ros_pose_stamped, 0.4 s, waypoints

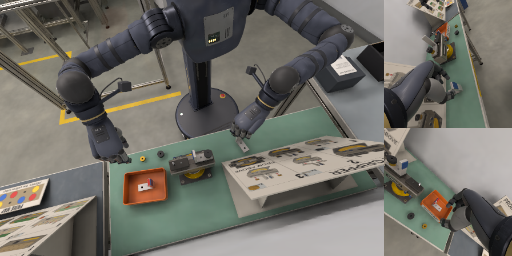R 425 -480 176, 0 0 -100, 100 -7 0, 20, tips 15 23 124, 15 71 125, 7 43 74, -10 40 66, -22 39 60. L 487 -105 84, 6 1 -100, -15 99 0, 19, tips 15 -23 124, 15 -71 125, 7 -43 74, -10 -41 66, -22 -39 59. Camera 677 -334 668, -43 12 -90, 42 90 -8
right_pose: {position: {x: 0.4254, y: -0.4803, z: 0.1764}, orientation: {x: 0.731, y: 0.683, z: 0.001, w: 0.000}}
right_gripper: {position: 0.0197}
right_thumb: {thumb_x: 0.0154, thumb_y: 0.0226, thumb_z: 0.1243}
right_index: {index_x: 0.0153, index_y: 0.0710, index_z: 0.1254}
right_middle: {middle_x: 0.0065, middle_y: 0.0435, middle_z: 0.0738}
right_ring: {ring_x: -0.0098, ring_y: 0.0403, ring_z: 0.0660}
right_little: {little_x: -0.0216, little_y: 0.0390, little_z: 0.0596}
left_pose: {position: {x: 0.4874, y: -0.1048, z: 0.0841}, orientation: {x: -0.075, y: 0.997, z: 0.001, w: 0.032}}
left_gripper: {position: 0.0192}
left_thumb: {thumb_x: 0.0148, thumb_y: -0.0230, thumb_z: 0.1239}
left_index: {index_x: 0.0149, index_y: -0.0710, index_z: 0.1251}
left_middle: {middle_x: 0.0067, middle_y: -0.0434, middle_z: 0.0737}
left_ring: {ring_x: -0.0100, ring_y: -0.0405, ring_z: 0.0659}
left_little: {little_x: -0.0216, little_y: -0.0394, little_z: 0.0592}

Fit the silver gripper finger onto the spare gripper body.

right_pose: {position: {x: 0.4434, y: -0.3775, z: 0.1783}, orientation: {x: 0.555, y: 0.832, z: 0.002, w: -0.001}}
right_gripper: {position: 0.0195}
right_thumb: {thumb_x: 0.0153, thumb_y: 0.0225, thumb_z: 0.1243}
right_index: {index_x: 0.0160, index_y: 0.0707, index_z: 0.1254}
right_middle: {middle_x: 0.0065, middle_y: 0.0436, middle_z: 0.0740}
right_ring: {ring_x: -0.0098, ring_y: 0.0404, ring_z: 0.0661}
right_little: {little_x: -0.0213, little_y: 0.0389, little_z: 0.0589}
left_pose: {position: {x: 0.4450, y: -0.0985, z: 0.1637}, orientation: {x: -0.292, y: 0.956, z: 0.005, w: 0.019}}
left_gripper: {position: 0.0194}
left_thumb: {thumb_x: 0.0150, thumb_y: -0.0231, thumb_z: 0.1239}
left_index: {index_x: 0.0149, index_y: -0.0707, index_z: 0.1251}
left_middle: {middle_x: 0.0066, middle_y: -0.0432, middle_z: 0.0734}
left_ring: {ring_x: -0.0101, ring_y: -0.0406, ring_z: 0.0660}
left_little: {little_x: -0.0214, little_y: -0.0394, little_z: 0.0592}
